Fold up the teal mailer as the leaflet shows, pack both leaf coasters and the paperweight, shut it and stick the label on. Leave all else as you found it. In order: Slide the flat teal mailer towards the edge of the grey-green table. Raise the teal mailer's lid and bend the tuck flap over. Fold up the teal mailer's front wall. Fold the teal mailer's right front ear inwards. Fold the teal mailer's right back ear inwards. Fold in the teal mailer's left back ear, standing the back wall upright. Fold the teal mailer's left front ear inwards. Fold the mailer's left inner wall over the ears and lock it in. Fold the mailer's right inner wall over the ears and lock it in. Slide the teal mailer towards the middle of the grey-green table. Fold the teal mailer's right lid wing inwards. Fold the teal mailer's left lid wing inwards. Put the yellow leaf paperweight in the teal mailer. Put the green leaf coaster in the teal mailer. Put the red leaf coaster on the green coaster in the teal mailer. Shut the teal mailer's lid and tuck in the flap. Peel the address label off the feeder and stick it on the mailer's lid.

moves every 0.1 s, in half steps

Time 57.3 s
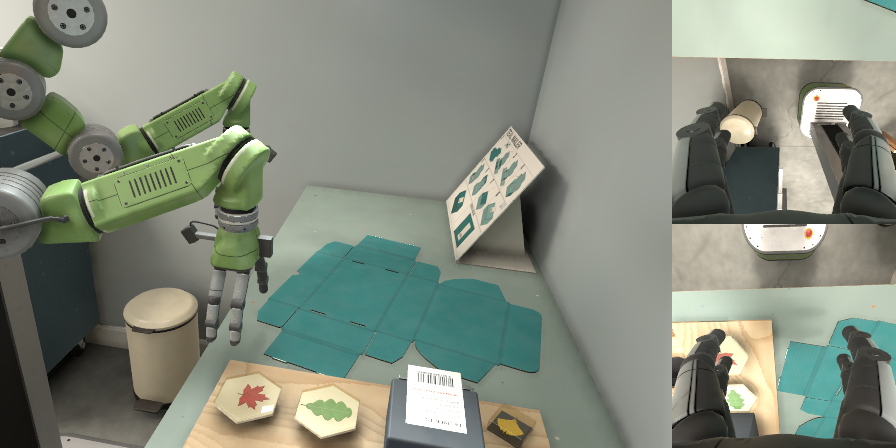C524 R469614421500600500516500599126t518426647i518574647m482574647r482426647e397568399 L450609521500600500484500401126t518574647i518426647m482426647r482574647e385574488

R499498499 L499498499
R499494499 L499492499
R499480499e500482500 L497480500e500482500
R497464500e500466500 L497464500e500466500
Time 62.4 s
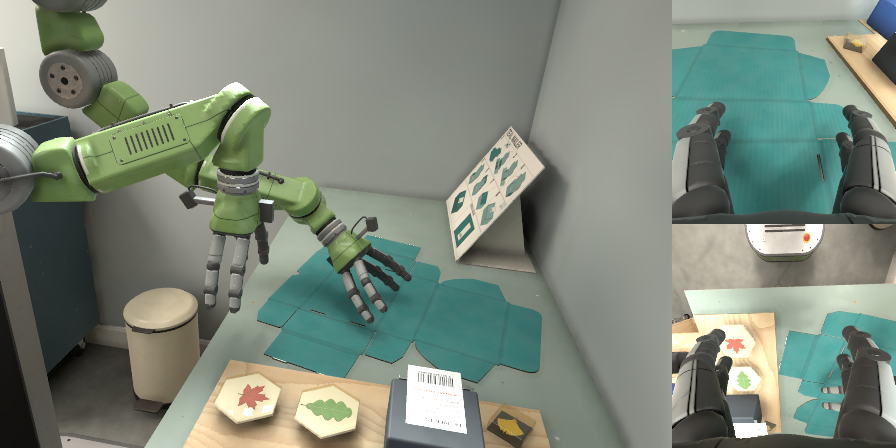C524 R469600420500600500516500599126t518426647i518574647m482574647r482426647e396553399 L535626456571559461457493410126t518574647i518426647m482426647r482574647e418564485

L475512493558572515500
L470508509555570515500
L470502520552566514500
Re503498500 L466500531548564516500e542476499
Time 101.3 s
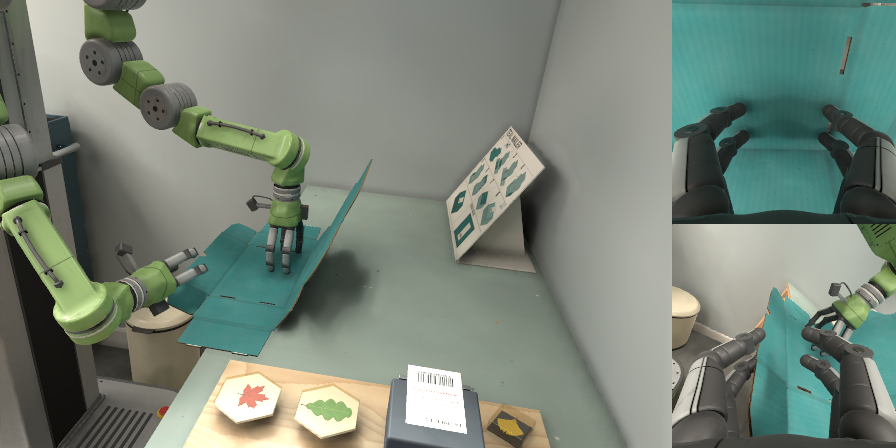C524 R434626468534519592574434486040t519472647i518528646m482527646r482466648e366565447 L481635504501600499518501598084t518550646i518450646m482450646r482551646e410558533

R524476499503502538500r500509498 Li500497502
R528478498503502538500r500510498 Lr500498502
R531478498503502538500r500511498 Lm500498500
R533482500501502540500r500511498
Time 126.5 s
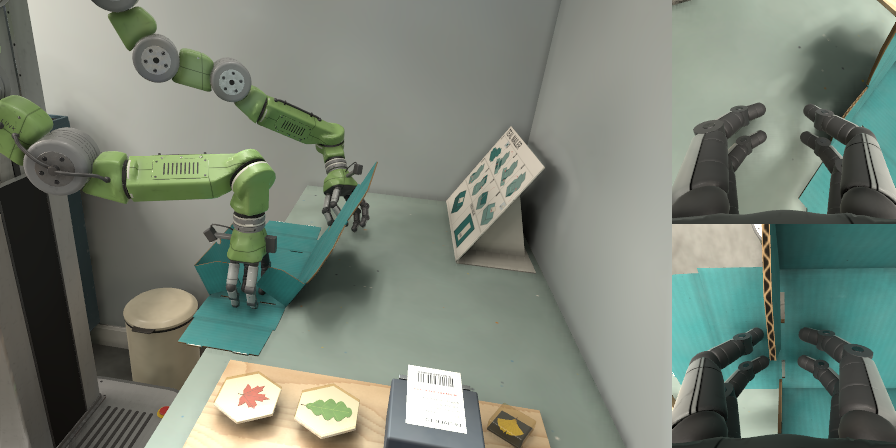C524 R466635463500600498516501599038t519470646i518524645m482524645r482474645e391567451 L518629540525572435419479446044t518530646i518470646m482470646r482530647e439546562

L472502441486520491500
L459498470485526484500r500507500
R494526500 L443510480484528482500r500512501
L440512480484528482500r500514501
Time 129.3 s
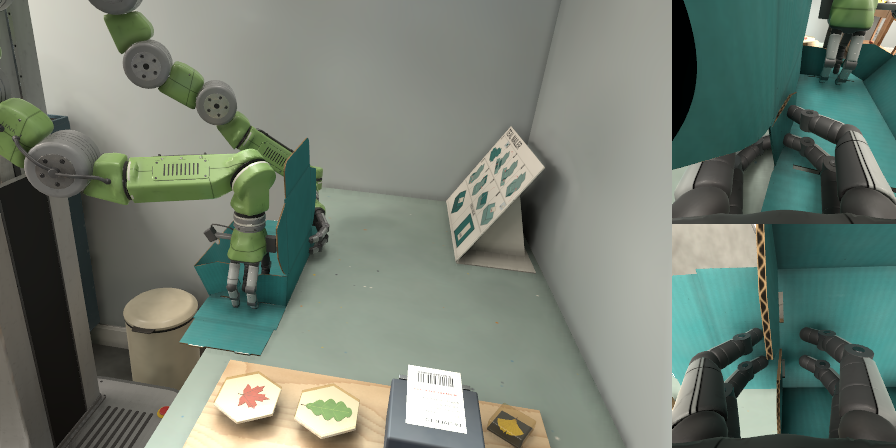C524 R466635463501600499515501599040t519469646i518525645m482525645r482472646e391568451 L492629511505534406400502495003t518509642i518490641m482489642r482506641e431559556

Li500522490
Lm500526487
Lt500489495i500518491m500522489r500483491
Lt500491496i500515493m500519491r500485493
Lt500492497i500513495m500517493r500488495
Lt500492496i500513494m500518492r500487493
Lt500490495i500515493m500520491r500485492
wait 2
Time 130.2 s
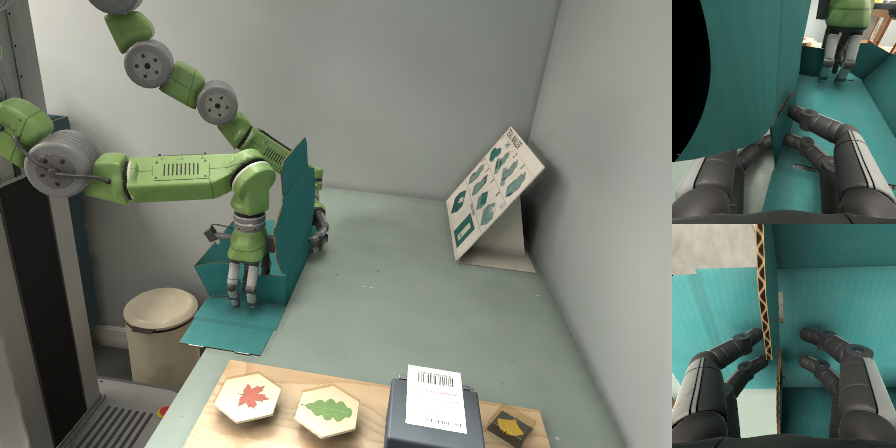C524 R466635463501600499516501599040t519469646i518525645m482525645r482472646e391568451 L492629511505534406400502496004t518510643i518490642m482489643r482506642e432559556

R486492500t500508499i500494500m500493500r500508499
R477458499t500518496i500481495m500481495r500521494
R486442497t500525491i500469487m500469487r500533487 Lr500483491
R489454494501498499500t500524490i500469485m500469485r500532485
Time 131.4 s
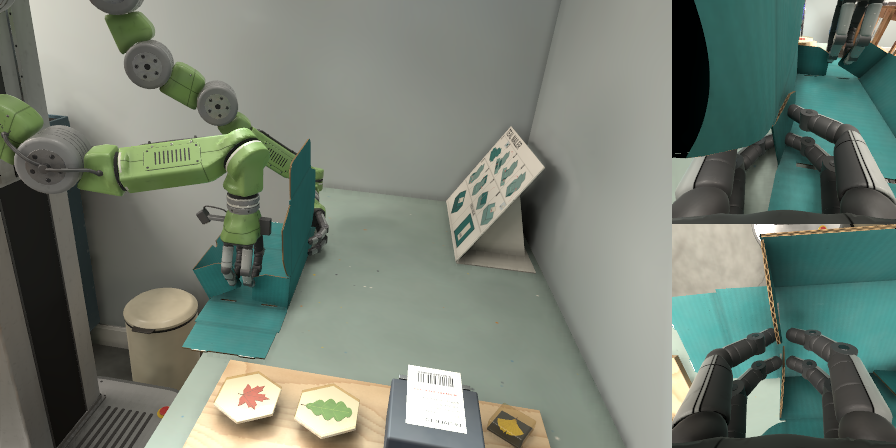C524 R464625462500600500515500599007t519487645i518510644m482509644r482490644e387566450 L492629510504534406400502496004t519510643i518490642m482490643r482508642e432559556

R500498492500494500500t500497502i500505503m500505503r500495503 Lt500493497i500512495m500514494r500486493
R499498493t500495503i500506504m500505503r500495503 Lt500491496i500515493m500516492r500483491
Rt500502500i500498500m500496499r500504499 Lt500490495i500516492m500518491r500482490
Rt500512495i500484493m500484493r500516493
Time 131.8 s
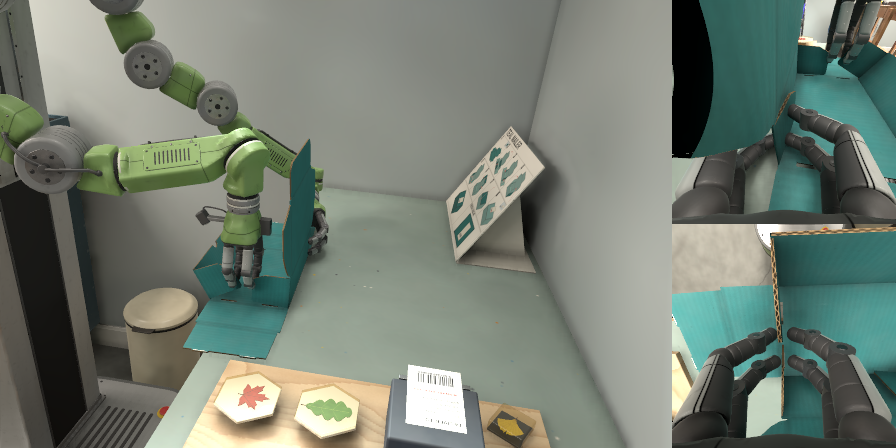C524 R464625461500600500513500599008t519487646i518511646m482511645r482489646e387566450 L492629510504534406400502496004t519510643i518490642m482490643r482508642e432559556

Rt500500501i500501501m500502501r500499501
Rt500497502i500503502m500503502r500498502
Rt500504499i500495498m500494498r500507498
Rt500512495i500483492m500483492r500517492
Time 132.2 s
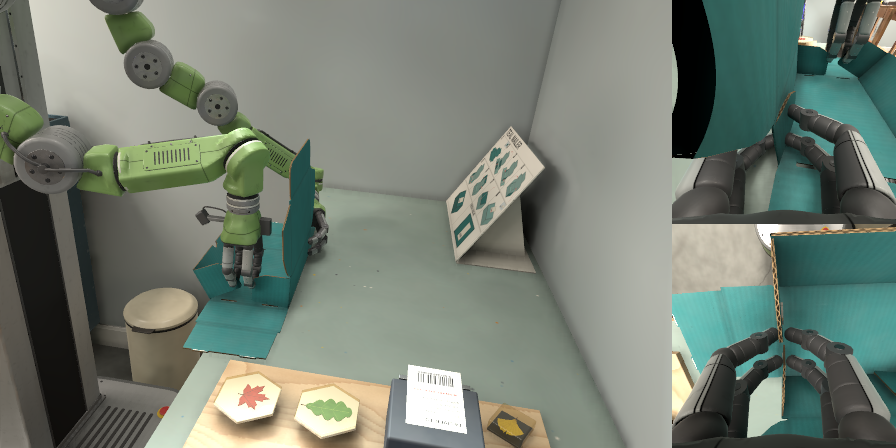C524 R464625461500600500513500599002t519489646i518507645m482509645r482492646e387566450 L492629510504534406400502496004t519510643i518490642m482491643r482508642e432559556

Rt500515493i500480490m500479490r500520489 L497498500
Rt500513494i500483491m500481490r500519490
Rt500512494
Rm500482491
hold
R499498499 Lt500497499i500507498m500508497r500490496
R500496500 L496500501500500500500t500498499i500506498m500507497r500491496
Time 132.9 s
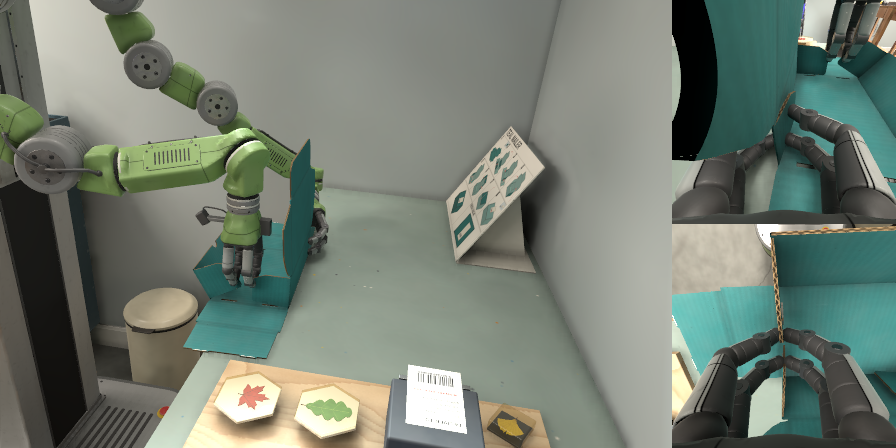C524 R464625461500600500513500599000t519491645i518505644m482507645r482493645e387566450 L492629510504534406400502496004t519510643i518490642m482491643r482508642e431559556

Li500505498r500492496e500504500
Li500507497r500491496
Lt500495498i500509496m500510496r500489495
Lt500494497i500511495m500512495r500487493
Lt500493497m500513494r500486493
hold
Lt500494497
Lm500512495
hold
R496496498
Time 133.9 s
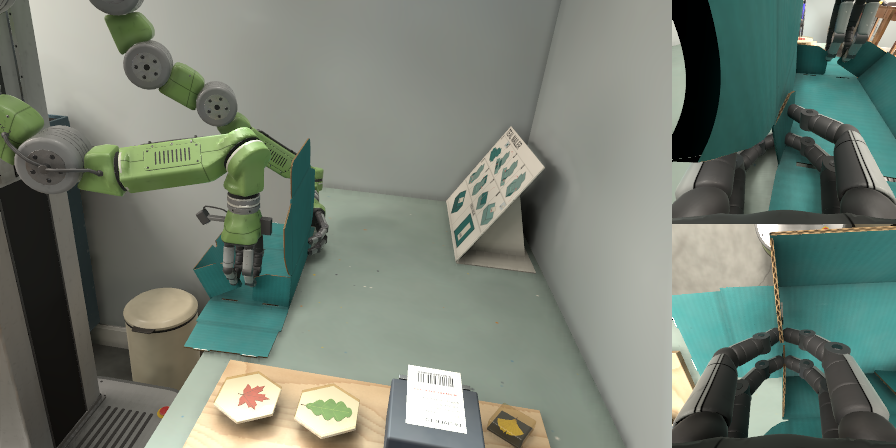C524 R464625461500600500513500599000t519491645i518505644m482507645r482493645e387566450 L492629510504534406400501496004t519510643i518490643m482490643r482508642e431559556

R496494498
hold
Lt499495498
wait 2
R499504499497500500500t500515492i500479488m500477487r500523487 Lt500495498r500487493
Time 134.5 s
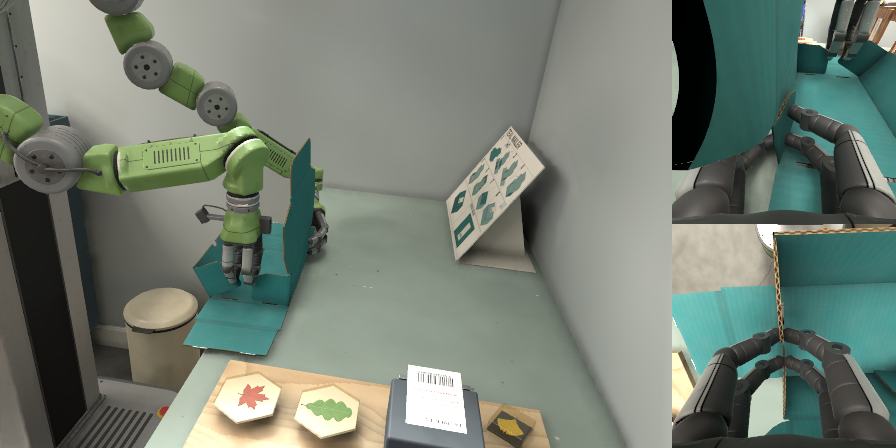C524 R464624461500600500513500599000t519491645i518505644m482507645r482493645e387566450 L492629510504534406400501496004t518510643i518490643m482490643r482508642e431559556

R500512500491500503500t500516491i500478487m500476486r500524486
R501520501490500504500
R501522501490500507500 L497500500
R501528499490500507500m500477487
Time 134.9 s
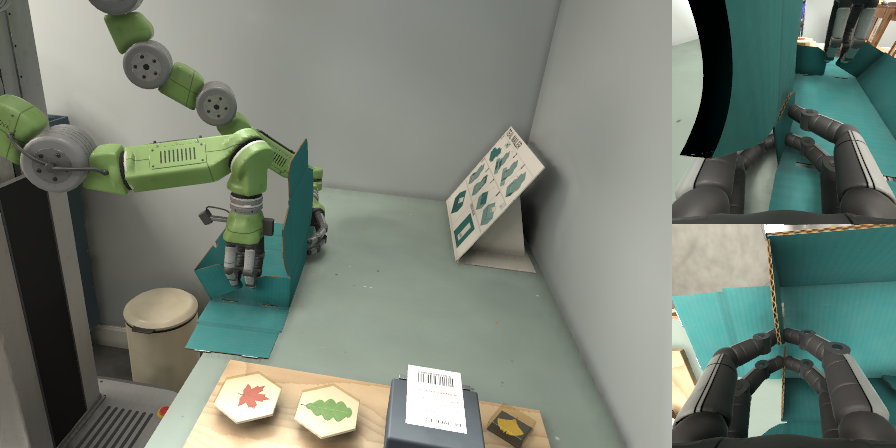C524 R464626461498600494512506599000t518492645i518505644m482506644r482493644e390565451 L491629510504534406400502496004t518510644i518490643m482490643r482507642e431559556

R500536497488500508500 Lt500499499i500504498m500505498r500494497
R500544494488500508500 Lt500497499i500506497m500508497r500491496
R497546494487500509500 Lt500497499i500504499m500506498r500492497
R495546494488500511500 Li500503499
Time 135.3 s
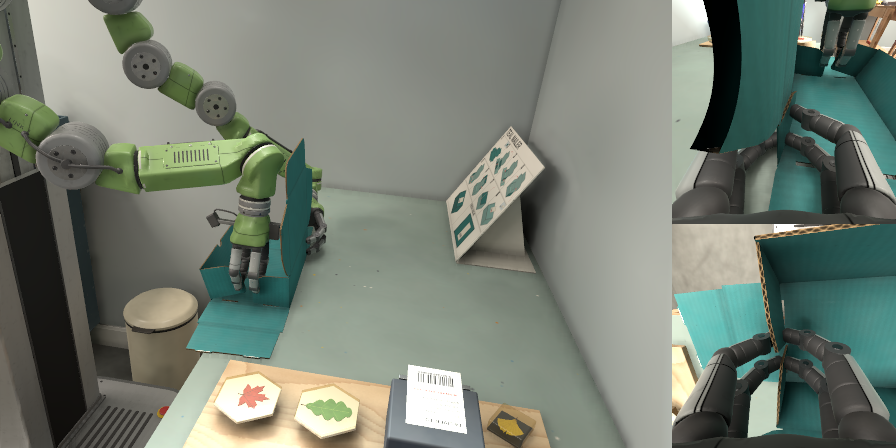C524 R466628461494599487512513598000t518492644i518505643m482505643r482493645e395565453 L491629510504534406400502496005t518512644i518491642m482490643r482508642e431559556

R493546496487498512500 Lt500494497i500505498m500509496r500490495
R492548494487498512500 Lt500492496i500507496m500511495r500488493
R489548494485498514500 Li500508496m500512494r500487493
R486540494 Lm500512495
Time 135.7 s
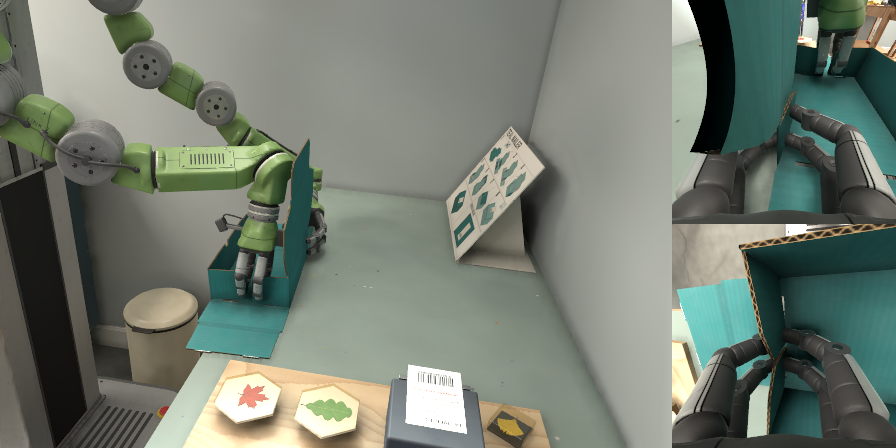C524 R467633461488597477510525596000t518491645i518504643m482503641r482491645e401563456 L491629510504534406400502497004t518512644i518492642m482490643r482508642e431559556

R485532492496500507500m500481491
hold
hold
R482528495500502506500e496506498 L507500499501504501500e514500503
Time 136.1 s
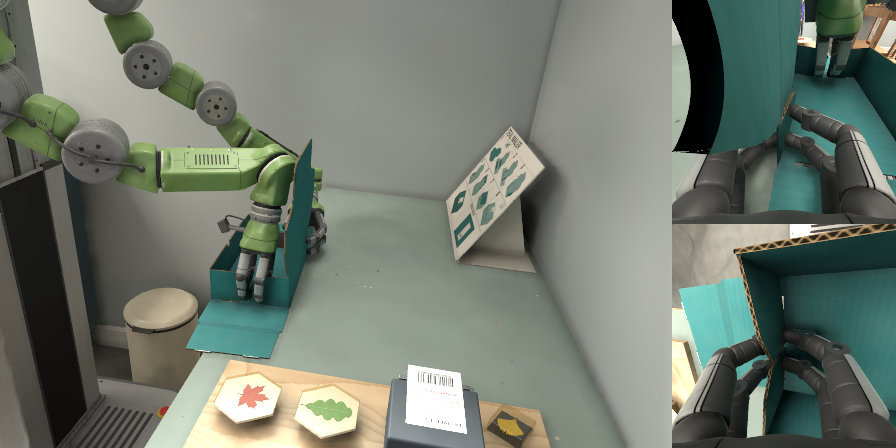C524 R468633462487596475510526596000t517491645i518504643m482503641r482490645e402563457 L491629510504534406400502497004t518512644i518492642m482490643r482508642e431559556

R482528498500506506500 L513500499501506501500
R482528501500508506500 L517500498500508500500
R480528502500508506500 L516500499500506500500
L510500499500504500500
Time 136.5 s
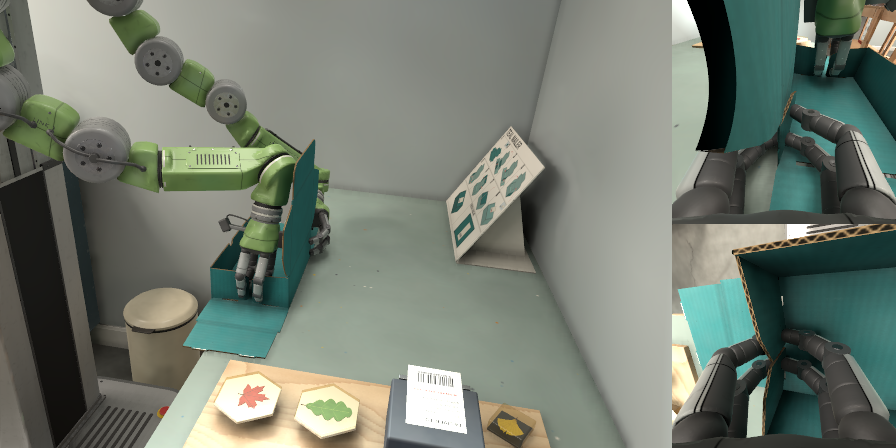C524 R467633462486596476515526595000t517491645i518504643m482502641r482489645e403563457 L493630510498533406400501502004t518512644i518492642m482490643r482508642e438558557

hold
hold
L501500501
Lt500494498i500505498m500508497r500490495
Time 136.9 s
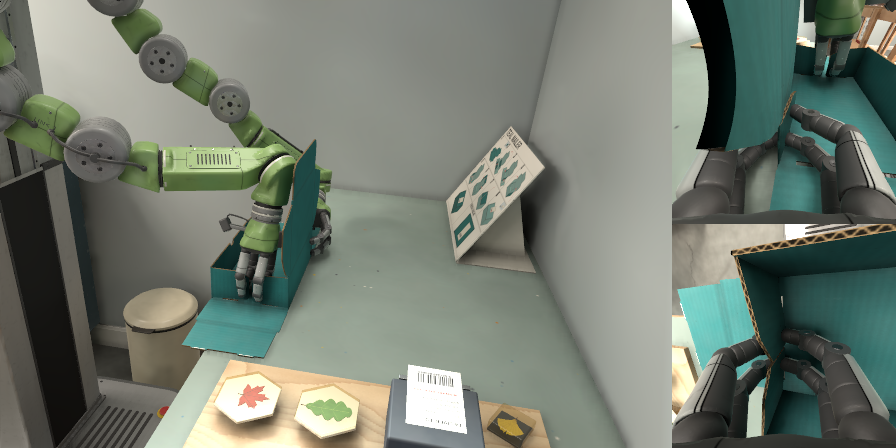C524 R467633463486596476515526595000t517491645i518504643m482502641r482489645e403562457 L494630510498534406400502503004t518512644i518492642m482490643r482508642e439557557

L500500503501496501500t500498499i500502499m500503499r500496498e485508498
L497500503501494501500t500501500i500499500m500499500r500501500e468520495
L496500501501494501500t500501500m500499500r500501500e462526494
L494500503501494501500t500502500i500498500m500499500r500502500
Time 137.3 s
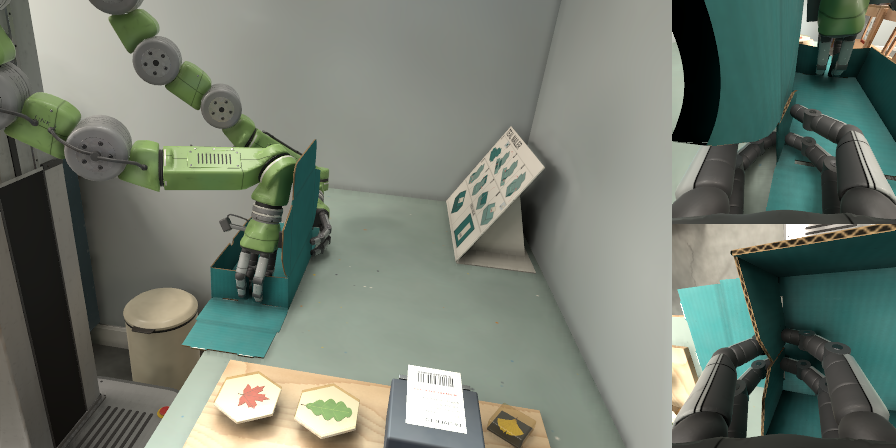C524 R467633463486596476515526595000t517491645i518504643m482502641r482489645e403562457 L493630510500534406400501500007t518514644i518490642m482488644r482509642e434561556

L493498501503492500500t500502500i500498500m500499499r500502500
L492498500501492499500t500506500i500493501m500493500r500508501
L492498500500494500500t500509501i500488502m500490501r500511502
L494498503501494501500t500511502i500488503m500488502r500511503
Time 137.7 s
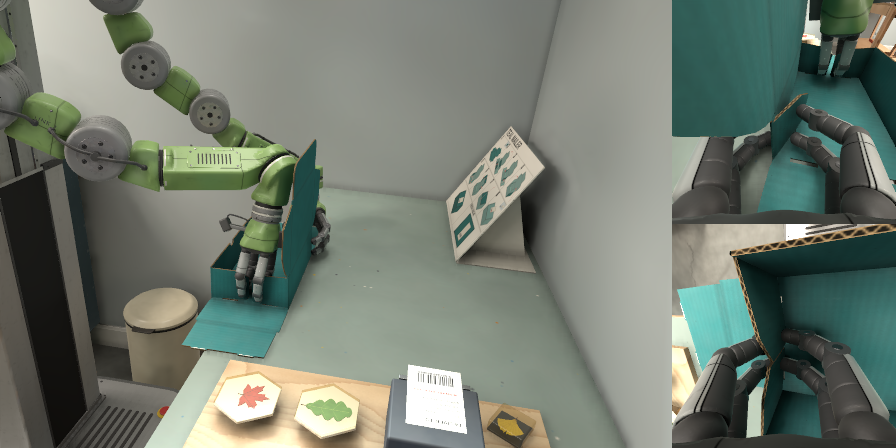C524 R467633463486596476515526595000t517491645i518504643m482501641r482489645e403562457 L492630511505536407400501495025t518522645i518481644m482480645r482518644e427564555

L498498515t500509503m500493502r500508503
L503498533504498499500t500507502m500497501r500505502
L508498550507498499500t500501501i500499501
L508498561510496502500t500497499
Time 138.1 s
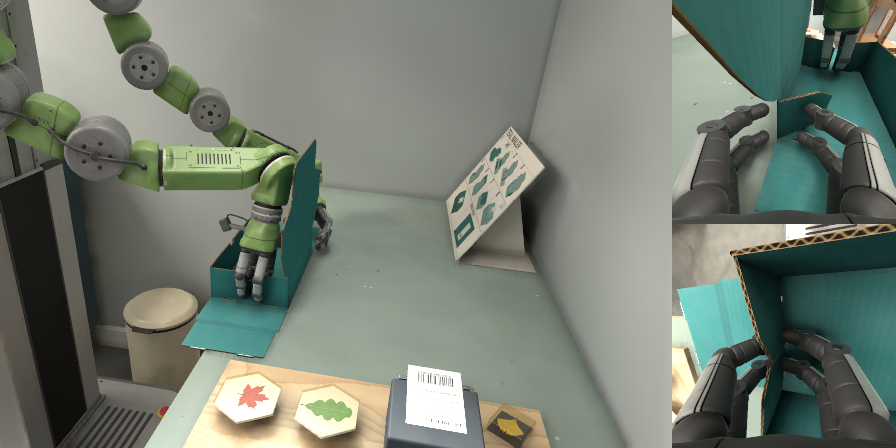C524 R467633463486596476515526595000t517491645i518504643m482501641r482489645e403562457 L493630517507538408400501493039t518530647i518475646m482474646r482524646e426564557

L508498567511496503500r500501500
L502496569513498502500t500496499
L471496568513504499500t500498500
L436496563511512500500
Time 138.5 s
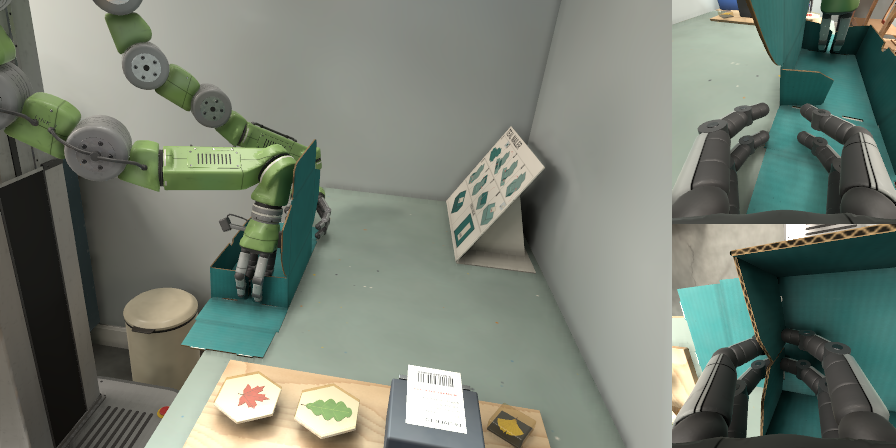C524 R467633463485596476515527595000t517491645i518504643m482501641r482489645e403562457 L492629532508546411400501492034t518525646i518475646m482474646r482525646e425562562

L415496558507518502500
L410494556504522502500i500499500
L409498552500528500500
R485526495498500504500 L408502545496534501500
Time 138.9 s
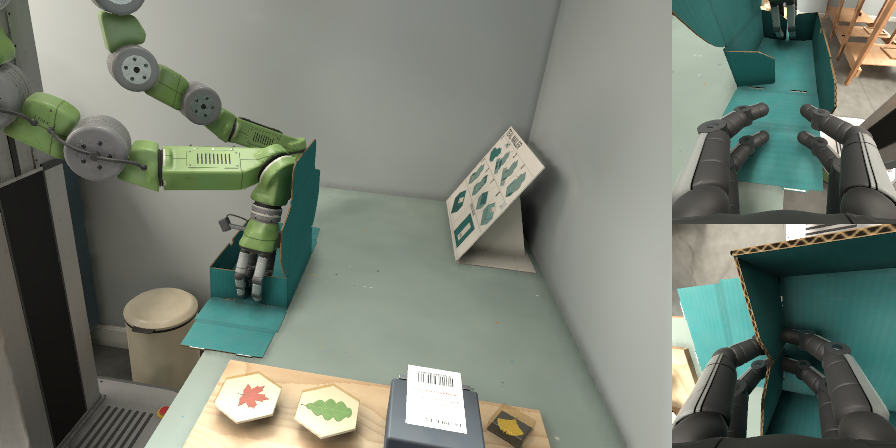C524 R467633463486596476515526595000t517491645i518504643m482501641r482489646e403562457 L471629546492549413400501509034t518525646i518475646m482474646r482525646e418562565

L408504537494534503500
L410502527493532504500
L410502515493530504500
L418502506493526504500
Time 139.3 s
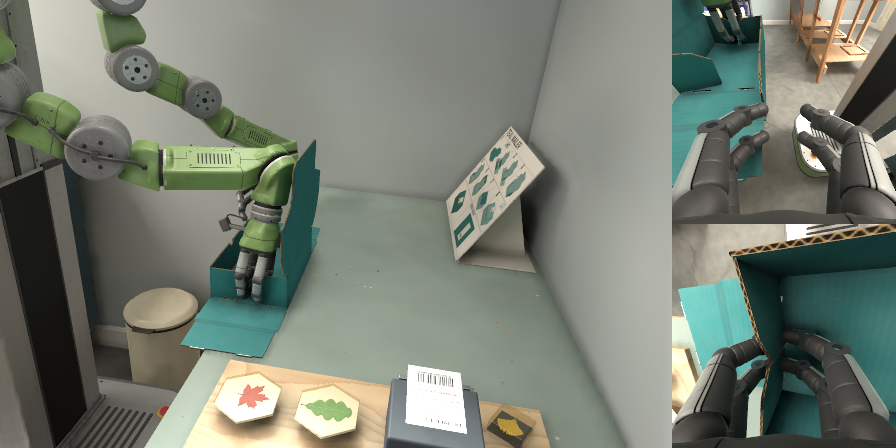C524 R467634463485596475515527595000t517491645i518504643m482501641r482489646e403562457 L454629552476545414404500527035t518525646i518475647m482474646r482525646e417559569

L446500501494516503500
hold
R485526495
L500500497
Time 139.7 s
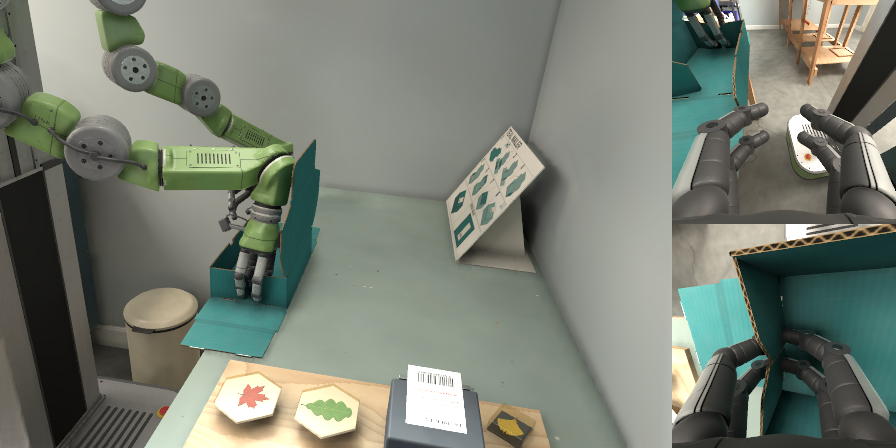C524 R467634463486596475515527595000t517491645i518504643m482501641r482489646e403562457 L447629552469542415406500534035t518525646i518475647m482474646r482525646e416557569

hold
hold
L497498497
hold
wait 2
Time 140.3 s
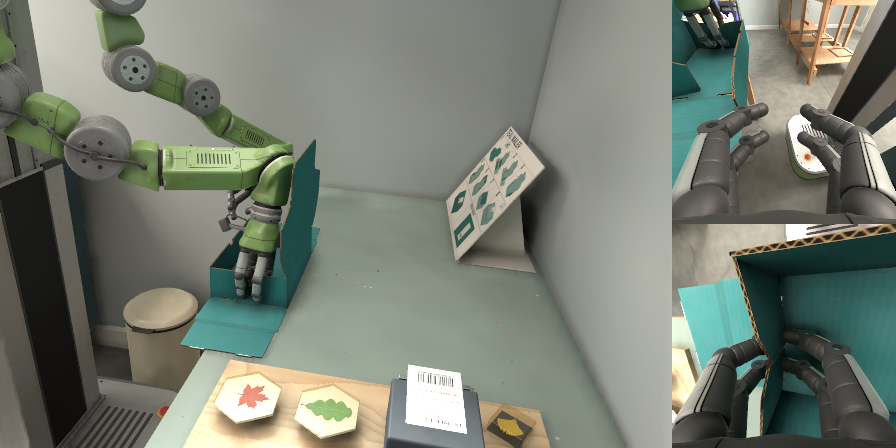C524 R467634463486596475515527595000t517491645i518504643m482501641r482489646e403562457 L447629552469542415406500534035t518525646i518475647m482474646r482525646e416557569

L510500458500498500500e487512474
L521500420499492501500e477522455
L534502413497484503500
R485526495501500504500 L548500428496478501500
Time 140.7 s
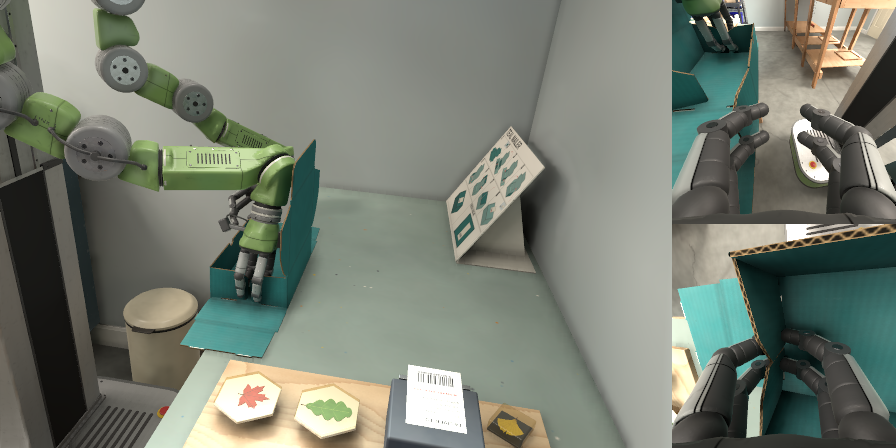C524 R467634463486596475515527595000t517491645i518504643m482501640r482488646e403562457 L451629540473541413404499529034t518525646i518475646m482475646r482525646e413561563

L538500435497482500500
L521500434497488500500
L502500429
L493500428496498501500
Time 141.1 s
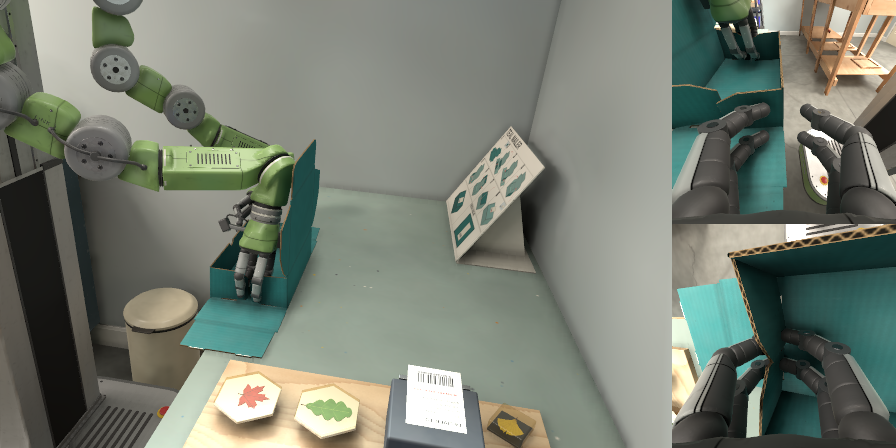C524 R467634463485596475515527595000t517491645i518504643m482501640r482488646e403562457 L457629529481540410402499521033t518525646i518476646m482474646r482525646e409563557

L487500427493500501500i500498501
R486524494 L490502433490500501500i500499501
L493502457493498501500
hold
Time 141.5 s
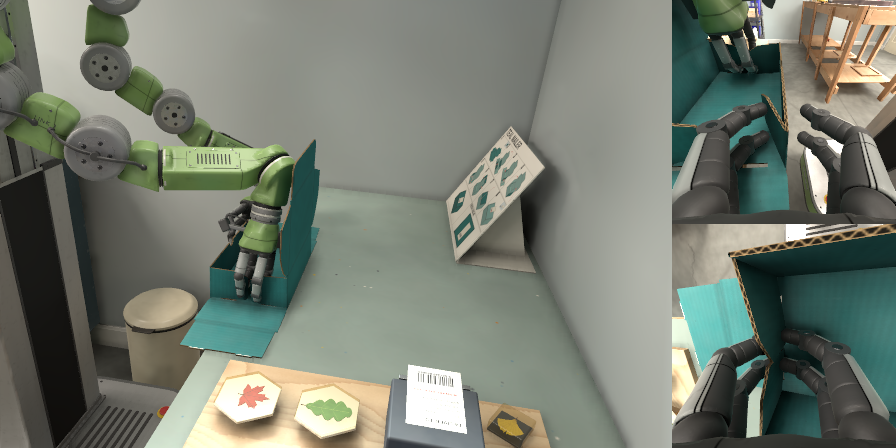C524 R467634463485596475515527595000t517491645i518504643m482501640r482488646e403562457 L455630514480535408402499521036t518525646i518473647m482475646r482525646e406565552

Li500501500
Li500502500
hold
L501498504t500498500m500502500r500498500
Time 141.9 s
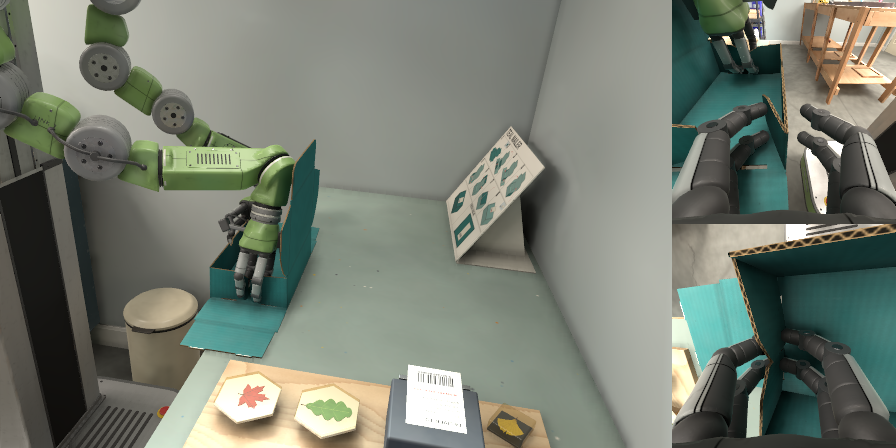C524 R467634463485596475515527595000t517491645i518504643m482501640r482488646e403562457 L455630514481534408402499520036t518525646i518474647m482475646r482525646e406565552

L507498534504500499500t500497499i500506498m500504499r500496499
L513498567509500497500t500489497i500518494m500515495r500485495
L515498590510496499500t500482493i500529488m500527489r500473489
L511498597508490500500t500487495i500521491m500520492r500480492e509492536
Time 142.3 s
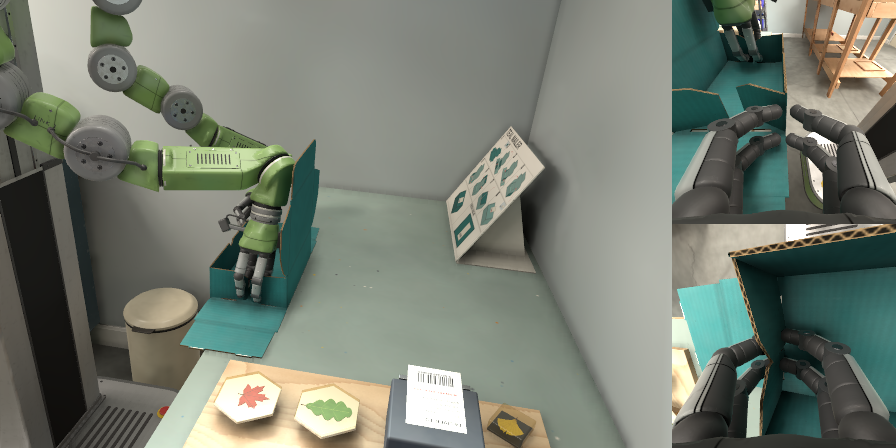C524 R467634463485596475515527595000t517491645i518504643m482501640r482488646e403562457 L457629529484539409402499518000t518510642i518495639m482493640r482506640e409563557

L504496586507478499500t500508504i500488505m500489505r500511505e484498526
L500494571507468499500r500516507e463504513
L499492561506464500500
L499494561504462499500i500494502
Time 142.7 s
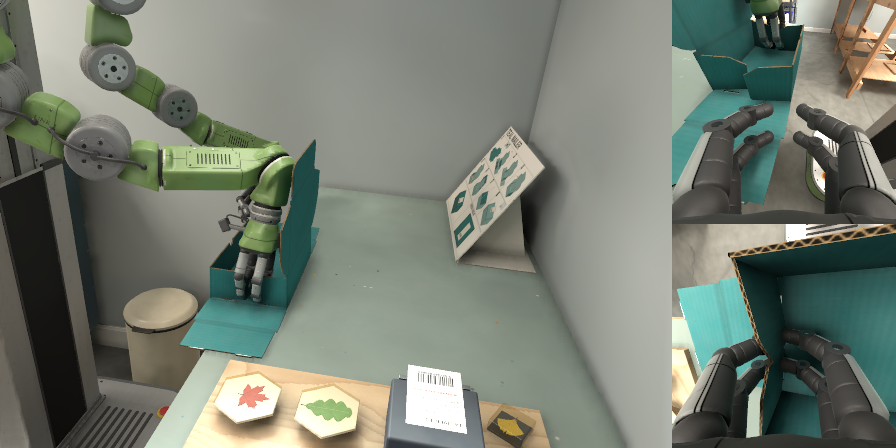C524 R467634463485596475515527595000t517491645i518504643m482501640r482488646e403562457 L458628545505543410400500495026t518521647i518479646m482480646r482520646e403563560

L499496564501462499500t500501500
L498500565499462499500
L498504565496462498500
L499508564494462500500
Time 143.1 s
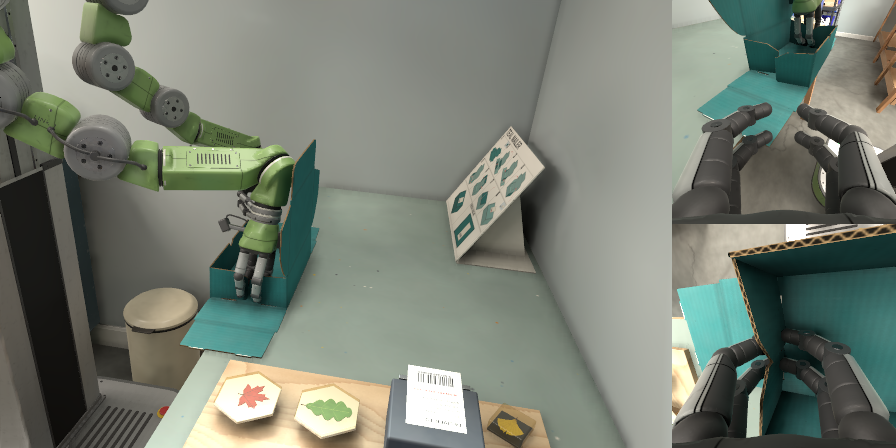C524 R467634463485596475515527595000t517491645i518504643m482501640r482488646e403562457 L459628557527541413404500471027t518522647i518479647m482479646r482521647e397564562

L499516561494464497500
L497532552496464498500
L493562531497466500500
L490584510500470500500
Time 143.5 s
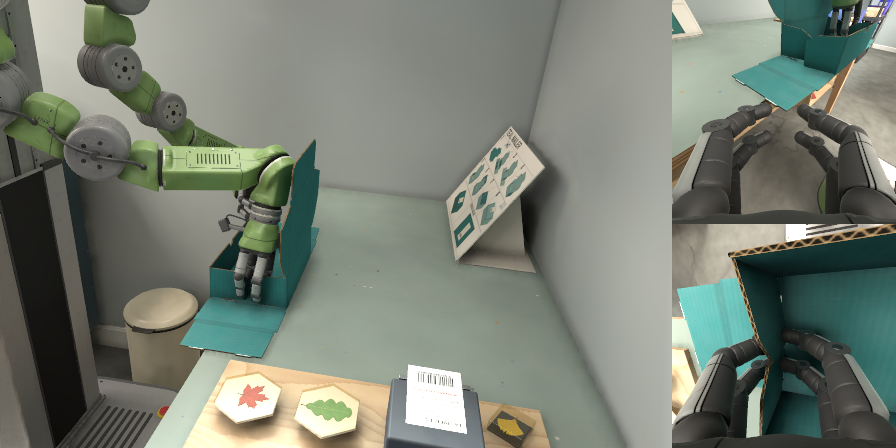C524 R467634463485596475515527595000t517491645i518504643m482501640r482488646e403562457 L458638569551537422417499445027t518522647i518479647m482479646r482521647e394568565

L493564498
L497526497503494500500
L500504497
hold
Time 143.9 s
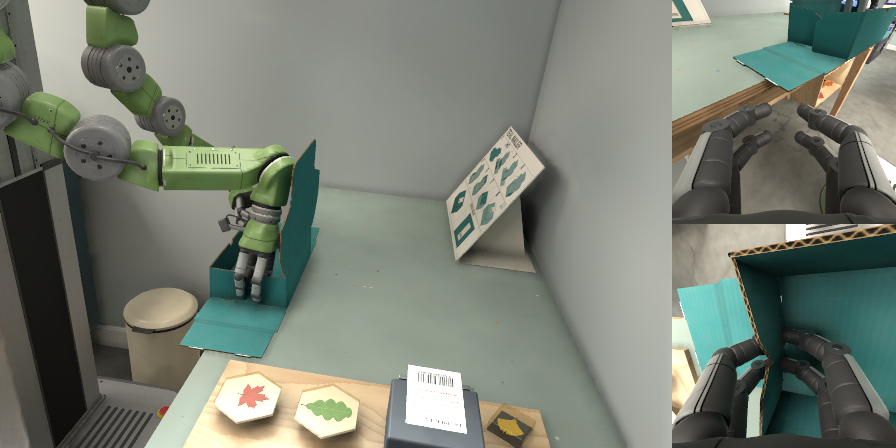C524 R467634463485596475515527595000t517491645i518504643m482501640r482488646e403562457 L458643569555537425419500441027t518522647i518479647m482479646r482521647e393571565

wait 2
L501500499
hold
L501498499
hold
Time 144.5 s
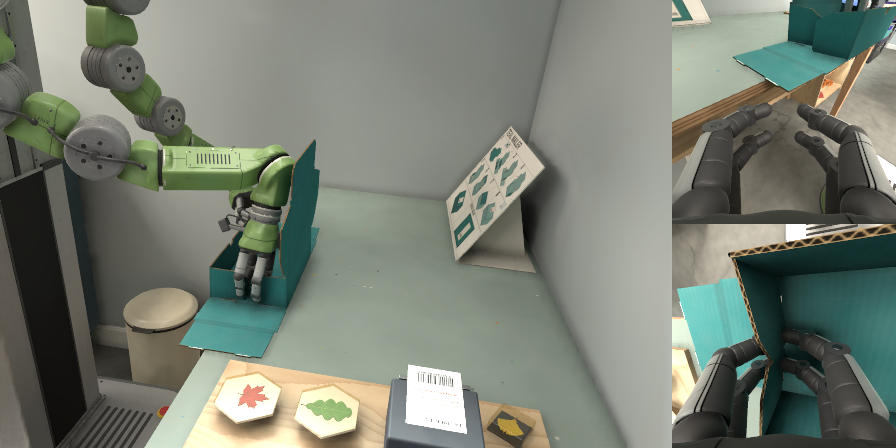C524 R467634463485596475515527595000t517491645i518504643m482501640r482488646e403562457 L458643569555538425419500441027t518522647i518479647m482479646r482521647e393571565

hold
hold
L512512472
L523522448
L525518439
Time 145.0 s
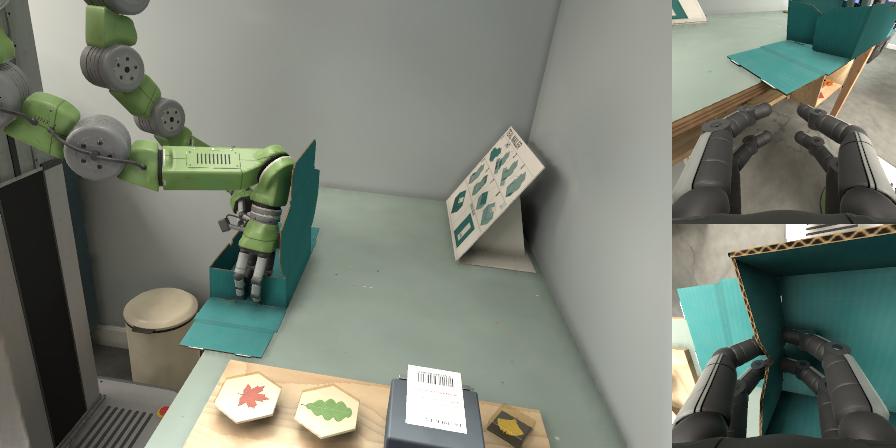C524 R467634463485596475515527595000t517491645i518504643m482501640r482488646e403562457 L460646564555538425419500441027t518522647i518479647m482479646r482521647e393572562

L520500448
L512466472504502502500
L506440495507506502500
L507446502511516495500
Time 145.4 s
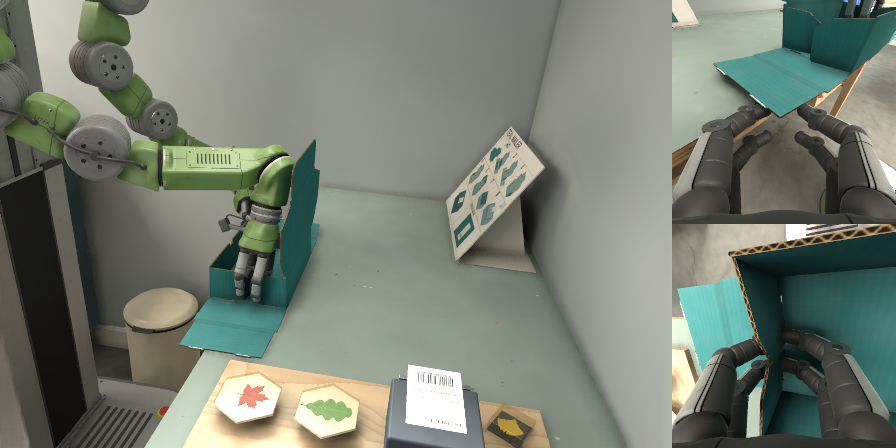C524 R467634463485596475515527595000t517491645i518504643m482501641r482488646e403562457 L463640558553541425418501443028t518522647i518479647m482479646r482521647e390570556

L511466498517524486500
L516476493520528481500
L516476493519528479500
L514478492519528479500t500499499
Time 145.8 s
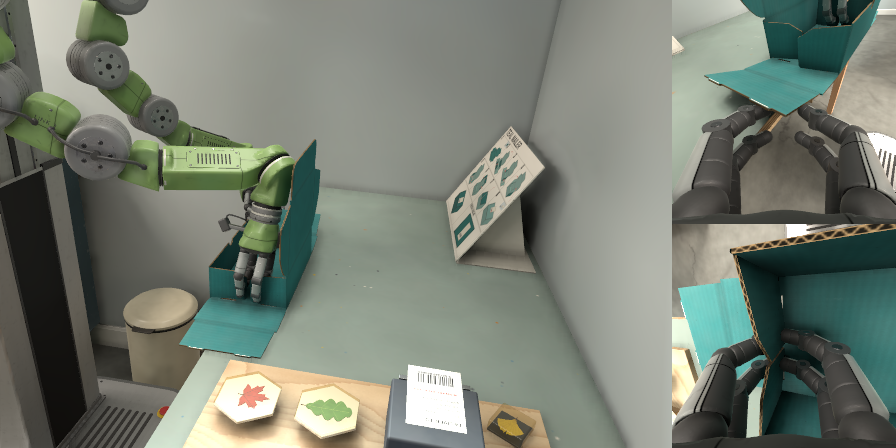C524 R467634463485596475515527595000t518490645i518503643m482501641r482488646e403562457 L465634557544545422410518460028t518523647i518479647m482479646r482521647e392569556

L513480491519530479500t500498499
L515482489519530479500
L515484489519530479500
L515484489519530479500
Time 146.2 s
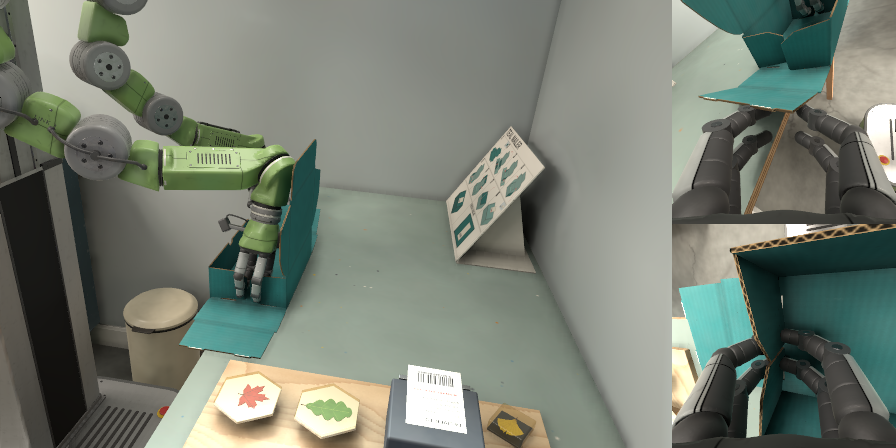C524 R467634463485596475515527595000t518490645i518503643m482501641r482488646e403562457 L468631556535550421408534480026t518521646i518479647m482479646r482521647e395568557

L512484489516530479500t500501501
L512484486516530479500i500499500
L513484488516530479500
L515484486515532478500
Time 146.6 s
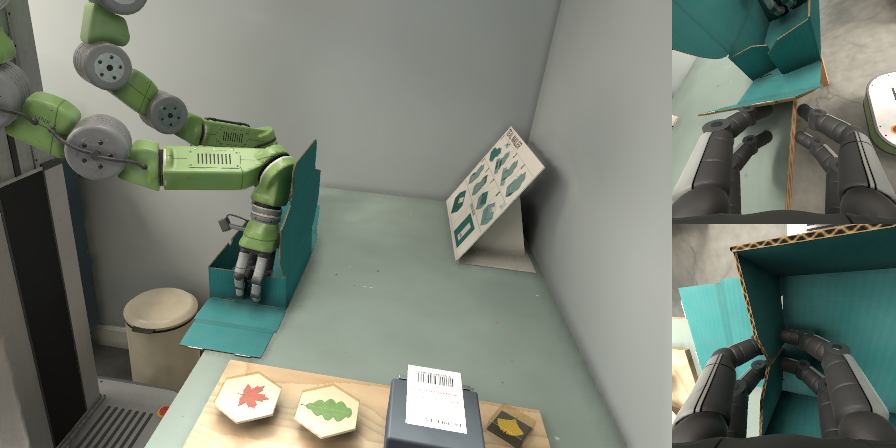C524 R467634463485596475515527595000t518490645i518503642m482501641r482488646e403562457 L470628554525556421414550508026t518522647i518480646m482479646r482521647e398567558

L513486485515532478500i500498500
L512486486513532479500
L512486486513530479500i500497501
L512486483512532478500
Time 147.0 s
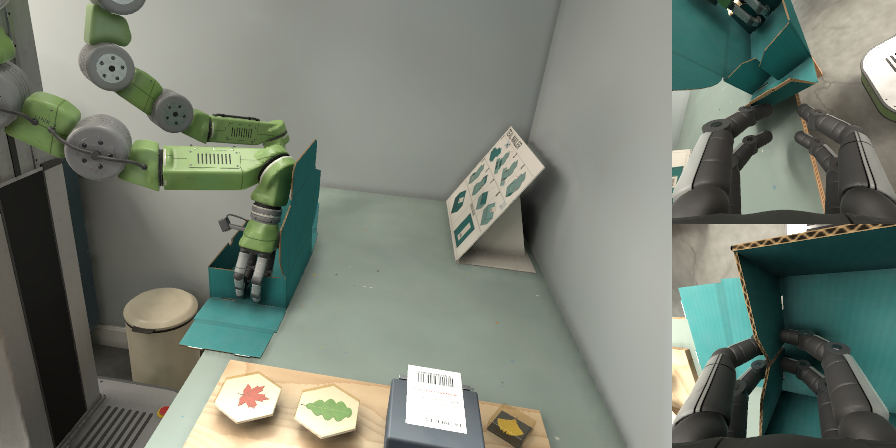C524 R467634463485596475515527595000t518490645i518503642m482501641r482488646e403562457 L473625552516560422427561532026t518522647i518480646m482479646r482521647e402566558

L513486482512532478500i500496501
L513486482512532478500
L511486482511532479500
L511486482511532479500i500495501
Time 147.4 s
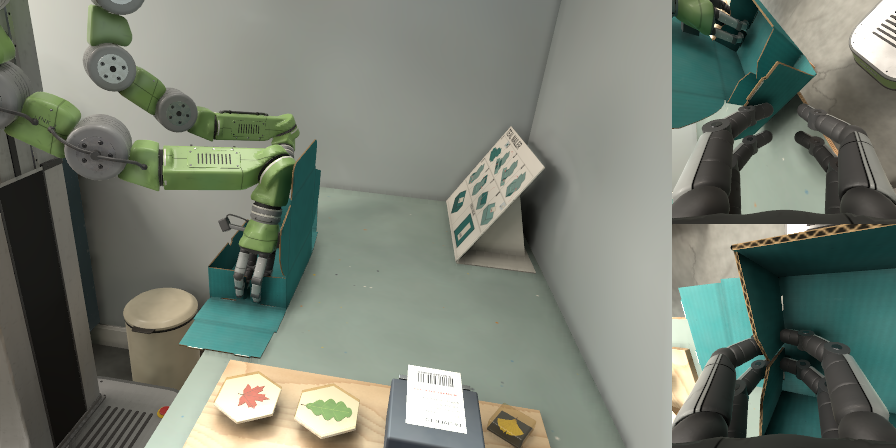C524 R467634463485596475515527595000t518490645i518503642m482501641r482488646e403562457 L475622549509564424445567550026t518522647i518480646m482479646r482521647e405565558

L511486482511532479500i500495502
L509488480508534479500
L508488479508534479500
L508488479508532479500i500496501
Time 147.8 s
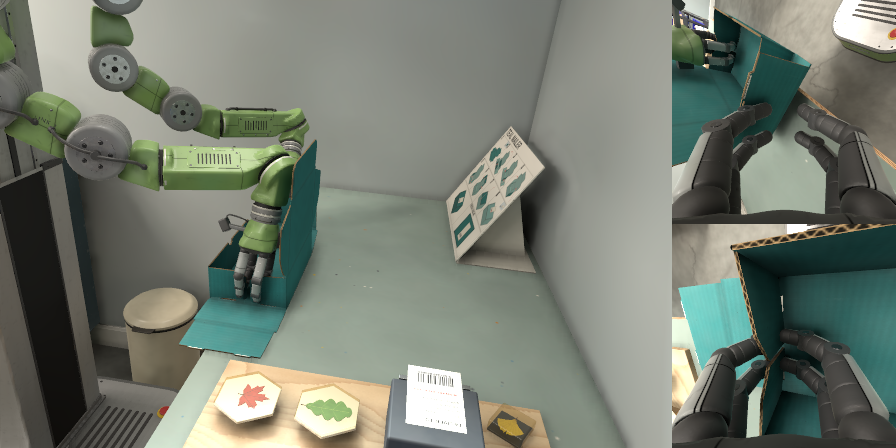C524 R467634463485596475515527595000t518490645i518503642m482501641r482488646e403562457 L477619545500569427474570566028t518522647i518478647m482479646r482521647e408564557

L506488478508534479500i500496501
L504488477508534479500
L504488475506532480500
L501488466503526480500i500498500
